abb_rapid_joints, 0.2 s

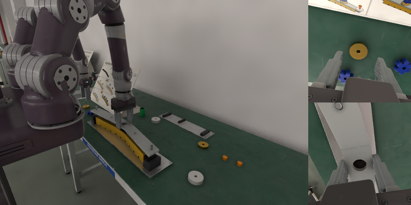R joints -24 25 30 114 1 11 -67, 337 -64 81, -1 0 -100, 100 0 -1, 48. L joints 36 29 33 99 2 20 -37, 349 398 73, 0 -1 -100, 1 -100 1, 62. Torso joints 734. Base. Camera -27 -653 453, 63 69 -37, 74 -67 2
T_ROB_R: MoveAbsJ [-24.1,25.1,29.6,114.3,1.2,11.1,-67.0], vmax, fine, tool0;
T_ROB_R: g_MoveTo 47.9;
T_ROB_L: MoveAbsJ [36.3,28.9,32.8,98.6,1.5,20.0,-37.3], vmax, fine, tool0;
T_ROB_L: g_MoveTo 62.4;
Set_torso [733.5];
Set_base [0.0,0.0,0.0];

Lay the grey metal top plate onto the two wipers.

T_ROB_R: MoveAbsJ [-24.1,26.3,30.2,113.5,1.5,10.1,-67.3], vmax, fine, tool0;
T_ROB_R: g_MoveTo 37.7;
Set_base [-0.1,0.1,0.0];
